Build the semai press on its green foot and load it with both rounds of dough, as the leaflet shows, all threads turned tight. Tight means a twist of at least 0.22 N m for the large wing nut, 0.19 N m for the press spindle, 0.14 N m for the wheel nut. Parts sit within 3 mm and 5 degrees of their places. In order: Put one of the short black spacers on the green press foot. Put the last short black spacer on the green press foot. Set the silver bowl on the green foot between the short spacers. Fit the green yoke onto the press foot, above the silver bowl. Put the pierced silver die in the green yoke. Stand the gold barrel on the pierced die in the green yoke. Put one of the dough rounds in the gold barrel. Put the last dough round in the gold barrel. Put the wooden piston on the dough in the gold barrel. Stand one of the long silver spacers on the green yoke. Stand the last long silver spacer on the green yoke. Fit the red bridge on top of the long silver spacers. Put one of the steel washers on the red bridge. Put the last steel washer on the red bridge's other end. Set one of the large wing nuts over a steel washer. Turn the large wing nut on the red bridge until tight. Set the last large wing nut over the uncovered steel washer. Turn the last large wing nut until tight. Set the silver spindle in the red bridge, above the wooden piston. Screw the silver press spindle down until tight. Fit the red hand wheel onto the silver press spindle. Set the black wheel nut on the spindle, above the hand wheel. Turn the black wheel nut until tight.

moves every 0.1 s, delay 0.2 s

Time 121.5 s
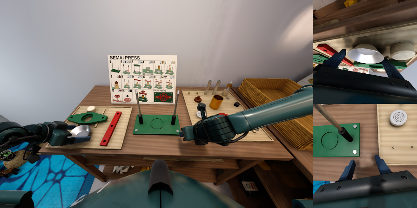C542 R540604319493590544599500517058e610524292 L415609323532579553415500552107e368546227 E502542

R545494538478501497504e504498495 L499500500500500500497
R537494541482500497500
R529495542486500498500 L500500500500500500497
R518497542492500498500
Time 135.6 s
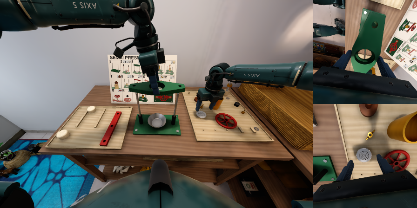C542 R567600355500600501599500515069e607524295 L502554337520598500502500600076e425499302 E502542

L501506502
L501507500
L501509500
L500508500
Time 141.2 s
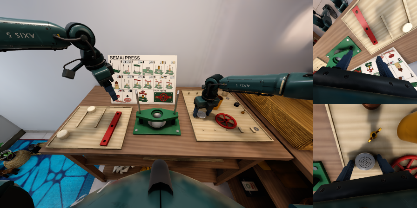C542 R566613355499600500599501515068e606530297 L451569343509599507435500576069e394505287 E502542

L451531519497476502500e489523499
L454533522497476502496
L458534527497476502500e502520511
L462535529498477501497e506522516
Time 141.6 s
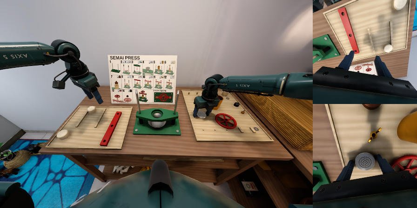C542 R566613355499600500599501515068e606530297 L428582349504600505412501548061e386515284 E502542

L467532527498479501500e509519517
L473527524498483500500
L481519518499488500500
L487513512499492500500
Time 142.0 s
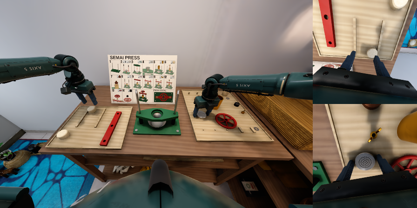C542 R566613355499600500599501515068e606530297 L411596360500600501401500516054e388524290 E502542

L494506506500496500500
hold
L501500501
hold
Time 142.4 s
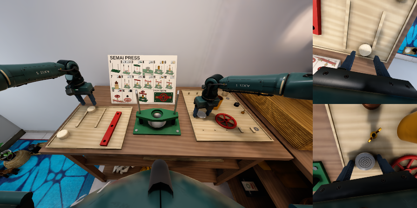C542 R566613355499600500599501515068e606530297 L404602365501600499400501502054e392528295 E502542

hold
hold
R500497500
R500492500
R500491500
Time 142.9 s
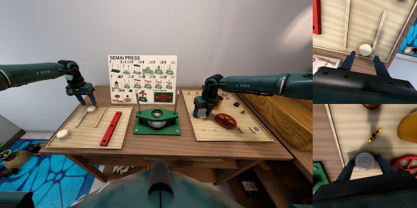C542 R566613355499600500599501515068e606530297 L405602366500600500400500502054e392528295 E502542

hold
hold
R500501500500500500497
hold
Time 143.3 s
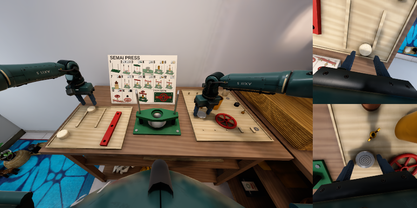C542 R566610355500600500599500515069e606529297 L405602366500600500400500503054e392528294 E502542

R500500500500500500497
hold
R500500500500500500497
hold
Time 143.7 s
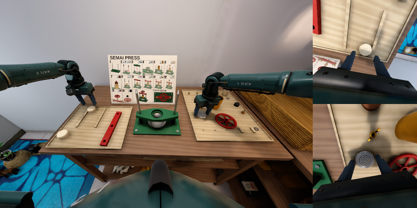C542 R566611355500600500599500515063e606529297 L405602366500600500400500503054e392528294 E502542

R500500500500500500497
hold
R500500500500500500497
hold
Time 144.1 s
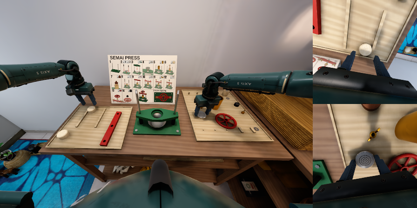C542 R566610355500600500599500515057e606529297 L405602366500600500400500503054e392528294 E502542

R500500500500500500497
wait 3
R500491500500500500497
R499482498
R493476490500501500500
R486475478
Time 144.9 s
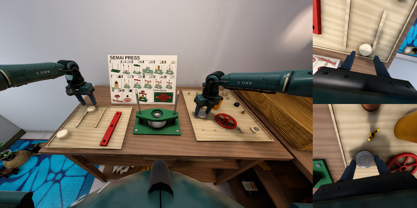C542 R566608354500600500599500515055e606528296 L405602366500600500400500503054e392528294 E502542

R477476465500502500500
R471478454500503500500e506481489
R467479449500504500500e503480490
R467480449500504500500e500482493
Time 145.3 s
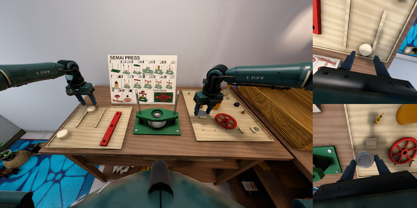C542 R560599346500600500599500513055e609523293 L405602366501600500400501503054e392528294 E502542

R467480450500503500500e497483496
R466480450499503500500e491482500
R461481455499504500500e482481506
R454483463500504500500e470480514
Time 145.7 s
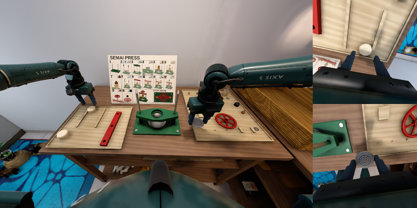C542 R544589321500600501600500508055e609514289 L405602366501600500400501503054e392528294 E502542

R446487479500504500500e456482522
R440492496499504501500e446488526
R439497511499504501500
R445501521500503500500
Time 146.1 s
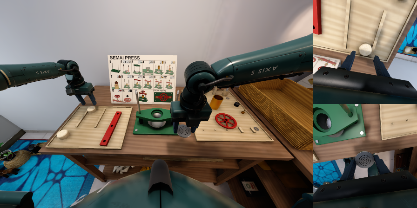C542 R524582309501600501600499502055e597506295 L405602366500600500400500503054e391528295 E502542

R461506530
R477510538500501501500
R491512541
R498512539
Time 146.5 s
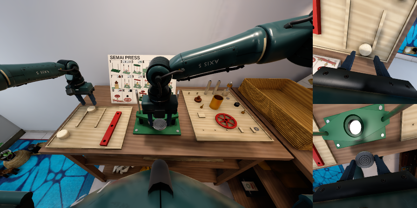C542 R505583316501600500600499498055e575506304 L405602366501600500400501503054e392528294 E502542

R501510531
R501507523
R501504513
R500502506
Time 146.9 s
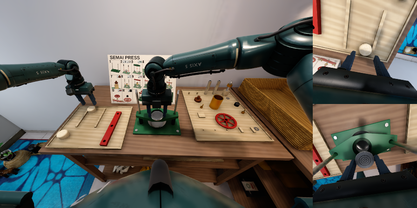C542 R502588333500600500600500498055e570513308 L405602366500600500400500503054e392528294 E502542

R500501502
R500500501
hold
hold
hold
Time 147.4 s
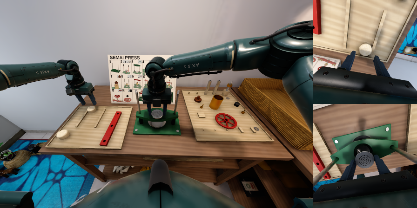C542 R503589336500600500600500498055e570515308 L405602366500600500400500503054e392528294 E502542

R500501507
R500504514
R500505512
R500505506
R500506501
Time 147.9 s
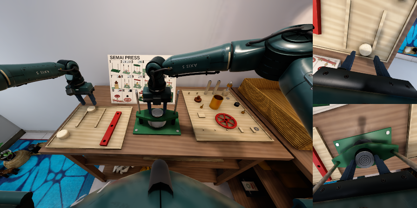C542 R503590339500600500600500497055e569516309 L405602366500600500400500503054e392528294 E502542

R500507499
hold
R500501500
hold
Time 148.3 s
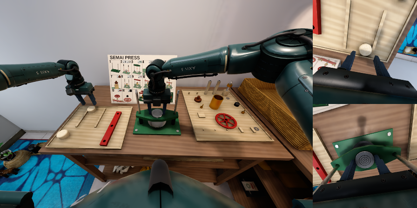C542 R502592340500600500600500498055e568517310 L405602366500600500400500503054e392528294 E502542

hold
R500501500500500500512
hold
hold
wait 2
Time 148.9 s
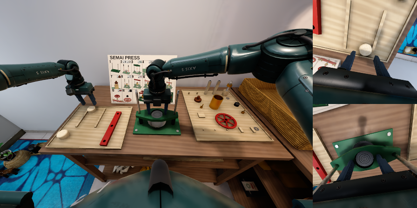C542 R503592340500600500600500498067e568518310 L405602366500600500400500503054e391528294 E502542

hold
R499492500
R499480500
R499466501
R500457500
R501451500e500475491
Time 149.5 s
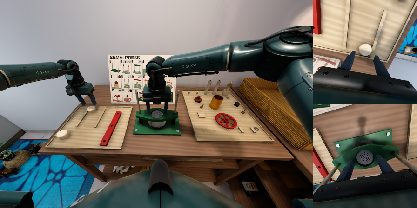C542 R502588340500600500600500498067e569516309 L405602366501600500400501503054e392528294 E502542

R502449500
R506448502501500500500
R513448504502500499500
R522450507504500499500
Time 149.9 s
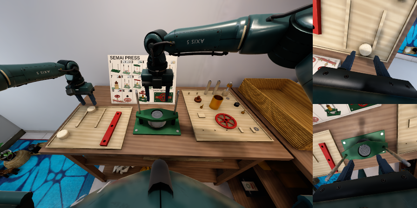C542 R503571340500600501600500498067e569506305 L405602366501600500400501503054e392528294 E502542

R530453510505500500500
R538457512506500500500
R544463514507500500503
R550477516508500500500
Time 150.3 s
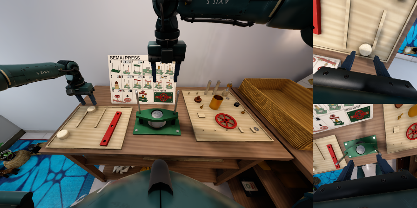C542 R512547343500600506600500498067e575498300 L405602366501600500400501503054e392528295 E502542

R554493517509500499500
R553513517509500499500
R549527516508500500500e538515486
R545537515507500500500
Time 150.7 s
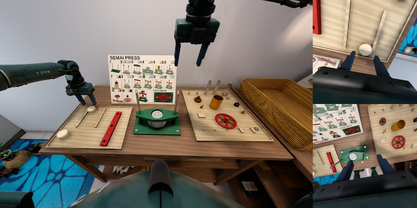C542 R533536349500598518600500498070e590496293 L405602366501600500400501503054e392528294 E502542

R543540514507500500500
R543541514507500500500
R543541513507500500500
R542540513507500499500
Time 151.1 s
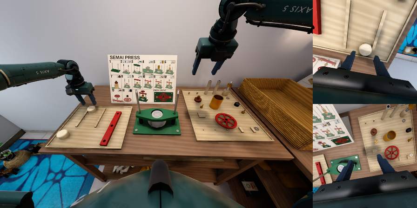C542 R551548355500596528600500498070e606504287 L405602366501600500400501503054e392528294 E502542

R542540513507500499500
R542540514507500500500e520521486
R542541513507500500500
R539537512507500500500
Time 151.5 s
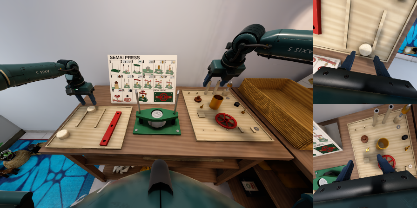C542 R572567362501592539600500498070e617515281 L405602366501600500400501503054e392528294 E502542

R535533511506500500503
R526524508504500500500
R517516505503500500500
R508507503
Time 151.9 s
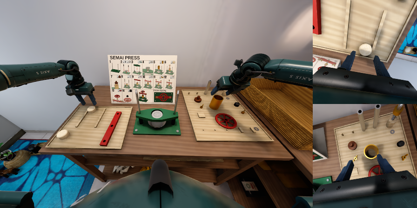C542 R589584367501588548600500498070e624524276 L405602366501600500400501503054e391528294 E502542

R503502501
hold
hold
hold
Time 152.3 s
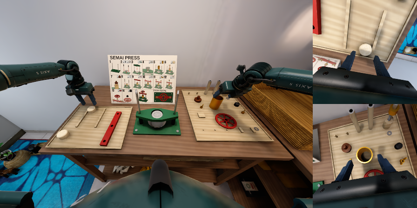C542 R593588369501586550600500498073e625527275 L405602366501600500400501503054e392528294 E502542

hold
hold
R499500500
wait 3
R500507504
R499515508
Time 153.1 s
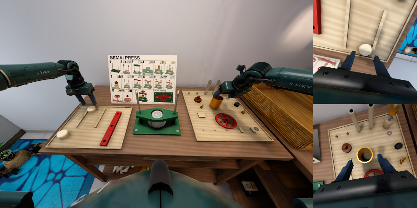C542 R593588369501586550600500498073e625527275 L405602366500600500400500503054e392528294 E502542

R499521510
R500523511
R500520510
R500514508e493501510
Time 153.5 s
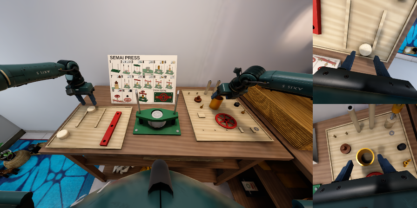C542 R593594372501586550600500498073e623528278 L405602366500600500400500503054e392528294 E502542

R500506505e495499507
hold
R500500499
R500500499500500500460
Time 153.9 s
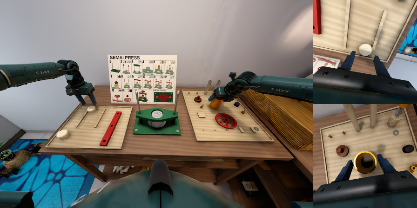C542 R593600375501586550600500498073e621530282 L405602366500600500400500503054e392528294 E502542

R500500500500500500460
R500500500500500500460
R500500500500500500460
R500500500500500500490
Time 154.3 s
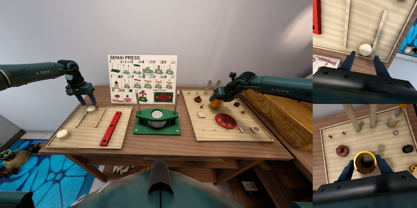C542 R593600375501586550600500498059e621530282 L405602366500600500400501503054e392528294 E502542

R500500500500500500490
R500500500500500499490
hold
hold
hold
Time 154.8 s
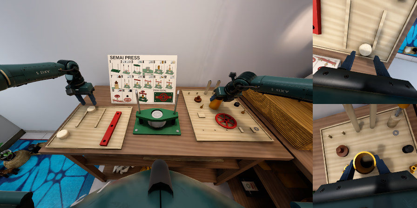C542 R593600375501586550600500498055e621530282 L405602366500600500400500503054e392528294 E502542

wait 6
R501492500
R500481500
R497466501
R492457499500500500500
R476458497
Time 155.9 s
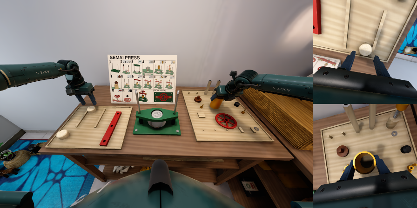C542 R593597375502587550600500498055e621529281 L405602365500600500400500503054e391528294 E502542

R458464494
R448470493e484480513
R445473493e481479515
R445474492e478480516
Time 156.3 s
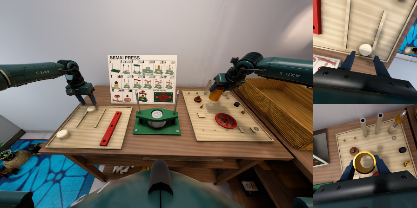C542 R583580373501587550600500498055e619523282 L405602366500600500400500503054e391528294 E502542

R445474492501500500500e475481517
R444474492e472481517
R444475492e469481517
R445479489e468482515
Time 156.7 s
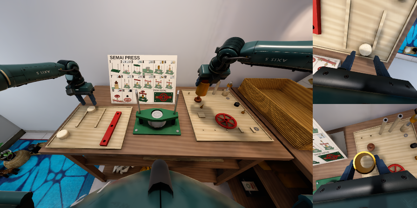C542 R559569370502587550600499498055e610514289 L405602366500600500400500503054e392528294 E502542

R444484485e466484514
R444493479e467487513
R447504473e468491512
R453515469501500501500e471495510
